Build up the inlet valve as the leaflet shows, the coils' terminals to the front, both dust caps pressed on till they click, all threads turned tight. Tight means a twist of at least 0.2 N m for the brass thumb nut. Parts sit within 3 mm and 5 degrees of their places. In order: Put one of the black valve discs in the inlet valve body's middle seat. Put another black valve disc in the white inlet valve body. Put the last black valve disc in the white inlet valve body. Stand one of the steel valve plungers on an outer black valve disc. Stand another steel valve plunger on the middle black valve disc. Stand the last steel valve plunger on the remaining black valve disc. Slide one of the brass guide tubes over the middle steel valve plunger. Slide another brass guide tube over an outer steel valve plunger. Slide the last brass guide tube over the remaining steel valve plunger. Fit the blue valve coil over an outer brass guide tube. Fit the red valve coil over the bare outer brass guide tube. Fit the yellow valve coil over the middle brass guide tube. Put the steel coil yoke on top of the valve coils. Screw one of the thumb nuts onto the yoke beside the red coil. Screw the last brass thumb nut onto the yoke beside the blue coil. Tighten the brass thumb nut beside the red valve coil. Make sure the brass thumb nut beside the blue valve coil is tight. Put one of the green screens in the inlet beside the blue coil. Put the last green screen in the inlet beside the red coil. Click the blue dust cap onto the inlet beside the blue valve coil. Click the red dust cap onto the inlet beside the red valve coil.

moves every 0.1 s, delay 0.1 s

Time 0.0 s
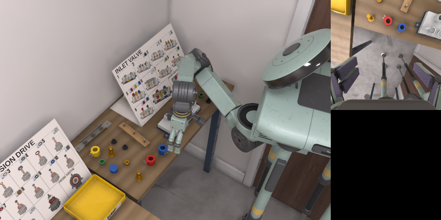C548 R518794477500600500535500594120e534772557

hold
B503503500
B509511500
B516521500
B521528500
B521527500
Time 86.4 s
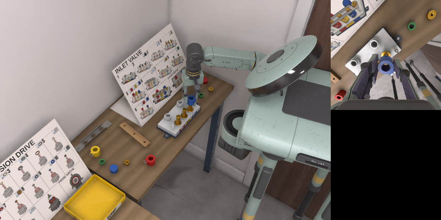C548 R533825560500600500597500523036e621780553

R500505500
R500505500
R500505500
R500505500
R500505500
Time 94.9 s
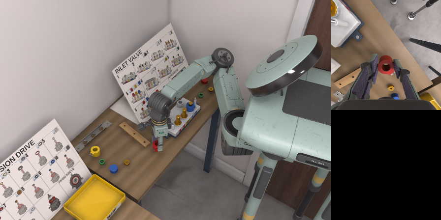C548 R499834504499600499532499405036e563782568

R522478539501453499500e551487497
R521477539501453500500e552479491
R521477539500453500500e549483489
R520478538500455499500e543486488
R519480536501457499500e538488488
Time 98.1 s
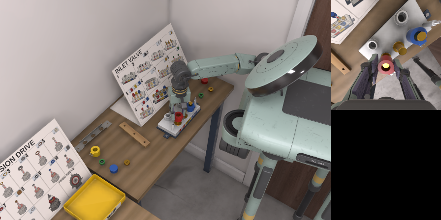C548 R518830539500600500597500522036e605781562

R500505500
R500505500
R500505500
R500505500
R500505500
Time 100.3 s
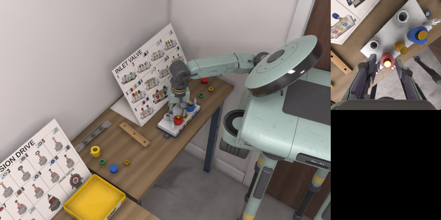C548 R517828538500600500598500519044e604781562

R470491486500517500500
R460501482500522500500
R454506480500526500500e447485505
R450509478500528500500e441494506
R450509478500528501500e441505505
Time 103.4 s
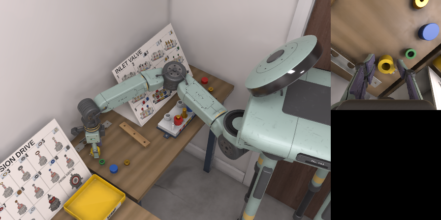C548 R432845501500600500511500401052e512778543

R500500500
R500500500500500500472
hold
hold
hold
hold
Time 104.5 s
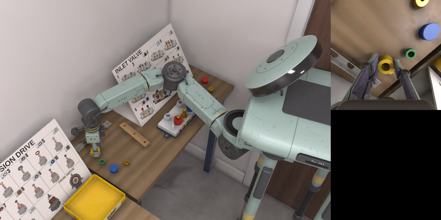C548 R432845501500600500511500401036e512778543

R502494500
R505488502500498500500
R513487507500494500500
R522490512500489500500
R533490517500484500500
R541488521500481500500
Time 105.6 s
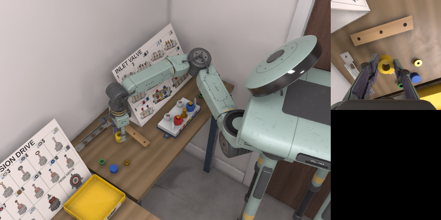C548 R460835515499600500553501415036e539773560

R548487525500478499500
R547487524500478499500
R548488524500477498500
R547488524500477498500
R547488525500478499500
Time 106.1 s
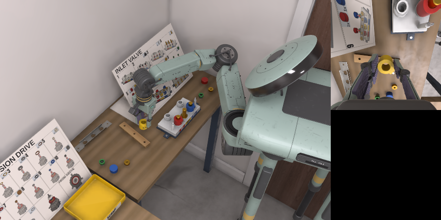C548 R485828528499600500582501443036e567774566

R548487526500478499500
R548487525500477499500e555503493
R547487524500478499500e554496487
R546487524500478499500e555491482
R542489522500480499500e547498483
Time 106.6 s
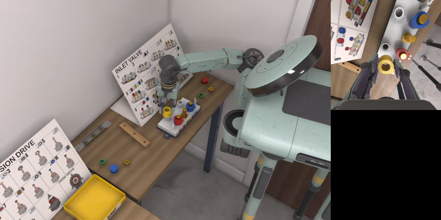C548 R509822540499600500598501479036e595778565

R536492519500483499500e539498483
R525501513500488499500e528496485
R516509509500492499500e519498490
R508512504
R502509502
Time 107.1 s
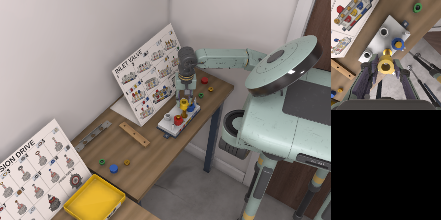C548 R525821549500600500600500506036e614777557

R501506500
R500504500
hold
hold
hold
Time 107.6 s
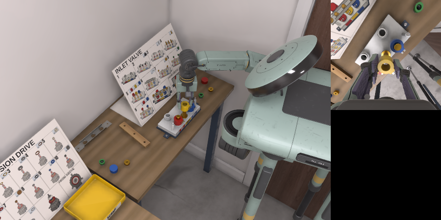C548 R526824549500600500600500507036e615778557

R500500500500499500500
R500502500
R500503500500499500500
R500504500
R500505500
R500506500
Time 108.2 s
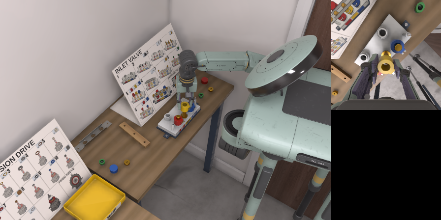C548 R526825549500600500600500508036e615779557

R500506500
R500505500
R500505500
R500505500
R501505500
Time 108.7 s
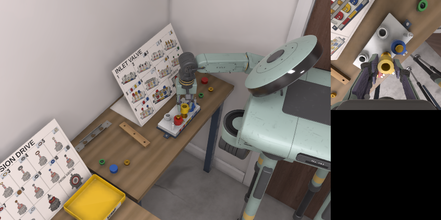C548 R526828549500600500600500508036e615780557

R501505500
R500506500
R500506500
R500505500
R500504500
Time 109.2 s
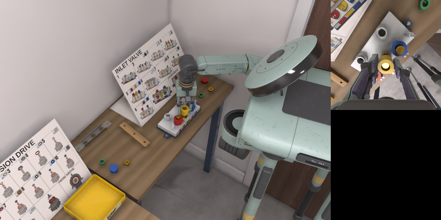C548 R526831549500600500600500508036e615782558

R499505500
R500506500
R500506500
R500505500
R500505500
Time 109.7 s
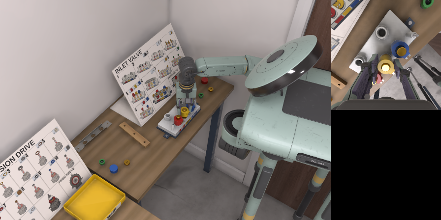C548 R526834549500600500600500508036e615783558

R500505500
R500504500
hold
hold
R500501500500500500510
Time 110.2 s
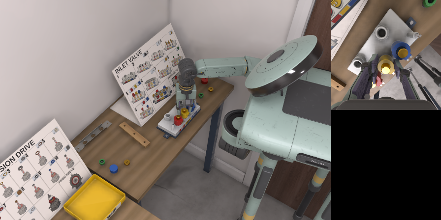C548 R526836549500600500600500508036e615784558

R500501500500500500508
hold
hold
hold
hold
R500491499
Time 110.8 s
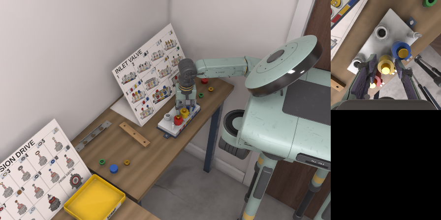C548 R526836549500600500600500508044e615784558

R499480499
R492471496500502500500
R484470493500504500500
R471477487500506501500
R460488482500509501500e460476509
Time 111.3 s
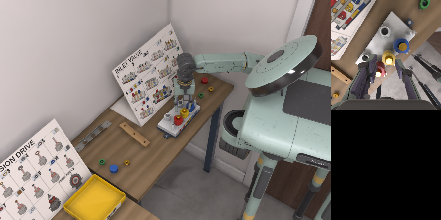C548 R523826548500600500600500505044e611778559

R451496479500511501500
R448500480500512501500
R445501483500512502500e442495511
R444502486500512502500e441505511
R443502488500512502500e441503506
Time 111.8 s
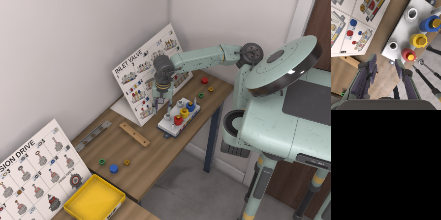C548 R498823538499600501599501486044e586769563

R444502489500512502500
R442501489500512502500e443504497
R441502490501512502500e442513496
R441503490501512502500
R443502490501512502500
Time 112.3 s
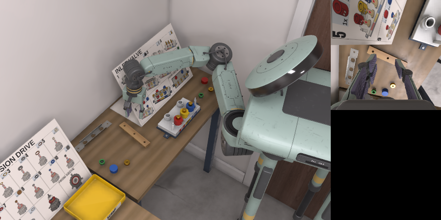C548 R469823532497600501594503465044e554771564

R442501489501512502500
R444503490501512502500
R445506491501512502500
R448512492501511503500
R458523493501509502500
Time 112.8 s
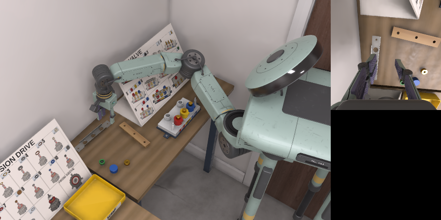C548 R439825527496600503584505446044e527772553

R470533495501506502500
R482537498501504501500
R492534500
R498522501
R500511500
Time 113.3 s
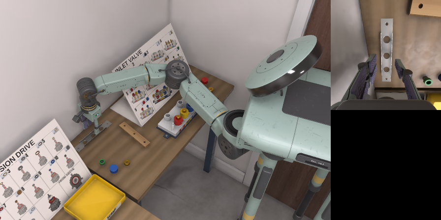C548 R425839524496600504578506438044e515780547

hold
hold
R500500501
hold
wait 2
R500505500
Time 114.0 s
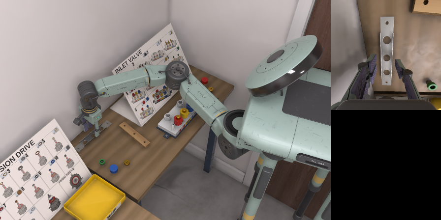C548 R425842524495600504578507438044e515781548

R500511500
R500516500
R499516501
R500511501
R500505500
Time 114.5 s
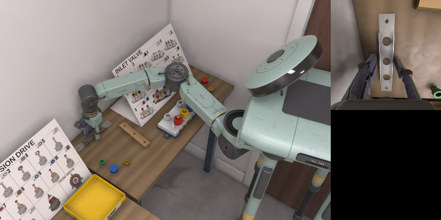C548 R425848525495600504578507438044e515784548

hold
hold
R500501500500500501474
hold
R500501500500500500500
hold
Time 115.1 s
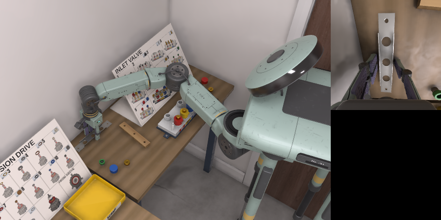C548 R425849524494600504578507438039e515785549

hold
hold
hold
hold
hold
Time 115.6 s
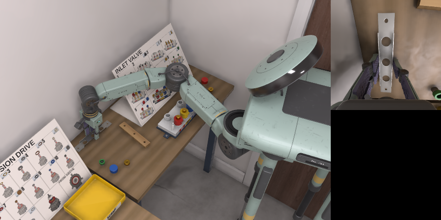C548 R425849524494600504578507438032e515785548

hold
R500492500
R502482499
R509471495
R518467489
R530472482499499499500
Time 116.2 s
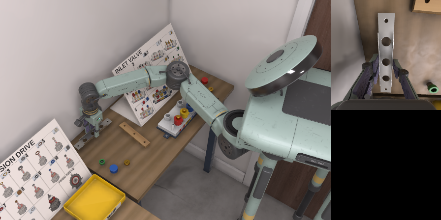C548 R427843524494600504578507438032e516781549

R539479476498499498500
R546483473498499497500
R548485472
R548486472499499498500
R548486474498499497500
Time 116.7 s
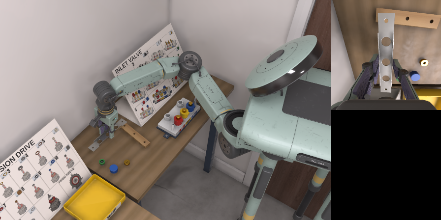C548 R447831512496600503579505439032e528772554

R551487478498499497500e524500512
R553488485498499497500e526510516
R554490498e535509518
R554491510499499498500
R550494521
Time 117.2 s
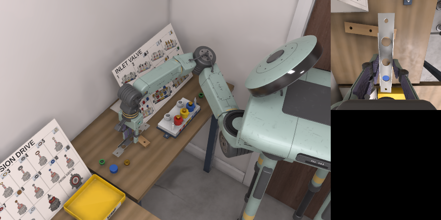C548 R473825503498600501580502440032e543772561

R546497530
R543499537499499498500e561505510
R541499540
R541500541500499499500
R540500541
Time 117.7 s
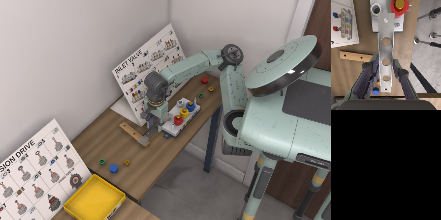C548 R497824519500600500581500441032e572775567

R540500541e560512494
R540499541e562498485
R539499539500499499500e558492480
R536500536e549499481
R527503528e534507487
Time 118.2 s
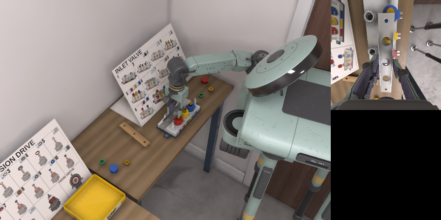C548 R517824539500600500582500442032e604778562

R518506519e523501489
R509507510e513492491
R503507504501500500500e507491494
R501505501e503496497
R500503500e501499499
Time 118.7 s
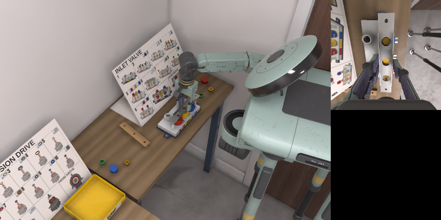C548 R526827548500600500582500442032e615778556

hold
hold
hold
R500500499500500501500
R500500499501500502500
R500500500502500503500
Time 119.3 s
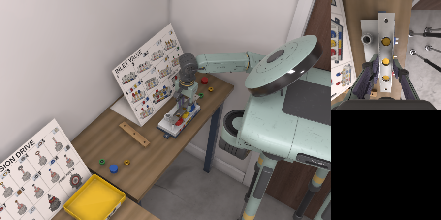C548 R526828548500600500582500443031e615778556

R500501500502500503500
R500502500502500503500
R501503499
R501504500
R500504500
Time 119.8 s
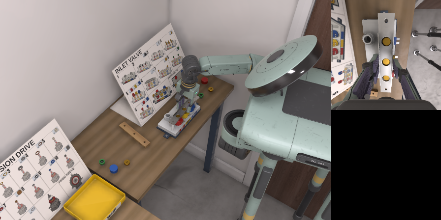C548 R526828548495600503582506443031e618779555

R499504500
R500504500
R500504500
R500504500
R500503500
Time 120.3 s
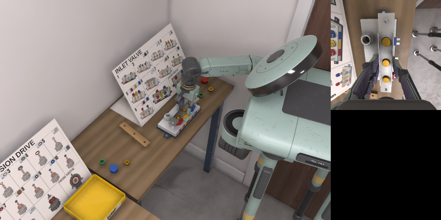C548 R526831548495600503582506443031e618781555

hold
hold
R500500500
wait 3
R500500500500500500510
R500500500500500500508
hold
hold
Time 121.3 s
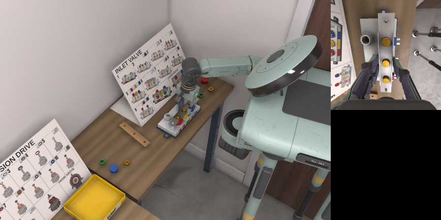C548 R526831548495600503582506443038e618781555

hold
hold
R500492500
R499484499
R495477494500499500500
R489476489
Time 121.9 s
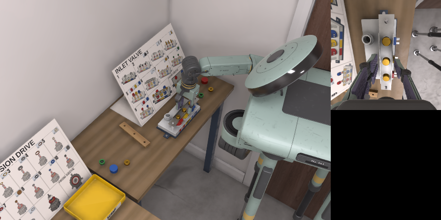C548 R526828548495600503582506443040e618779555

R480483481499498499500
R473495474499497499500
R467507467499497499500
R463513464500497499500
R461515462500497499500
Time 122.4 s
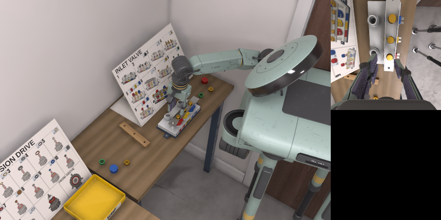C548 R515823537496600502584505446040e604772560

R461515462499497500500e440504515
R463515464499497500500e440511513
R463515463499497500500
R462515462499497500500
R462514463499497500500
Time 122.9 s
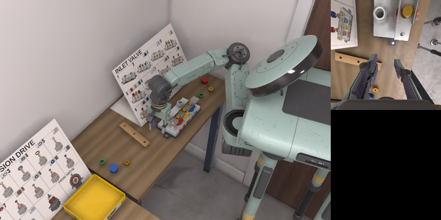C548 R495831518498600502587502450040e572771565

R461515463499497500500
R462515463499497500500
R463515463499497500500
R464514464499497500500
R470512471500497500500
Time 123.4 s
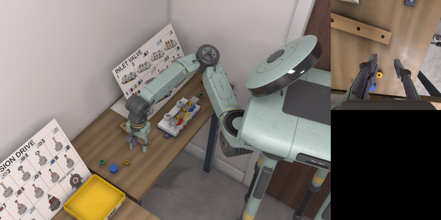C548 R476838498500600500589500455040e542771560

R477509478
R486505487
R493502494499500501500
hold
hold
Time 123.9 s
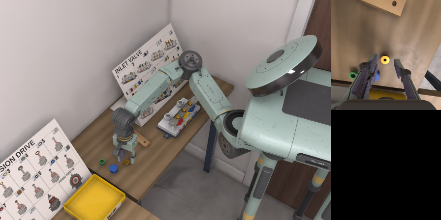C548 R465842488500600500591500458040e527772553

hold
R500504500
R499508500
R499512500
R499512500
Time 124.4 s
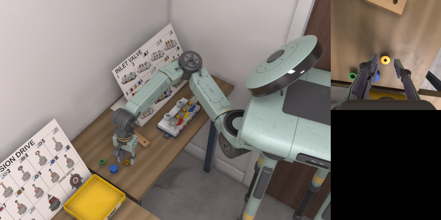C548 R465844488500600500591500458040e527773553

R499509500
hold
R500501500
R500500500
R500500500500500500471
